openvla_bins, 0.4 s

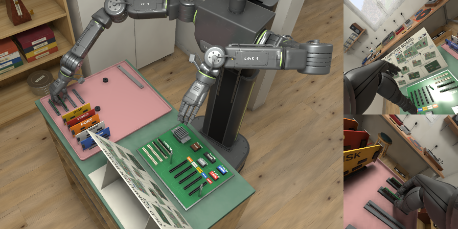R -495 -61 1530, -4 62 78, -79 45 -41, 4, tips 12 30 104, 20 46 106, 5 46 106, -8 34 52, -18 33 47. L 58 -15 1136, -4 63 78, 61 -60 52, 81, tips 13 10 103, 18 -89 104, 3 -90 105, -11 -90 102, -24 -88 86. Base. Camera 1202, 4 -63 -78

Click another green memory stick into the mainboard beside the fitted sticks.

143 112 118 128 128 128 0 128 128 128 128 128 128 128 128 128 128 129 127 128 129 127 128 128 128 128 128 128 255 128 128 128 128 128 128 128 128 128 128 128 128 128 128 128 128 128 128
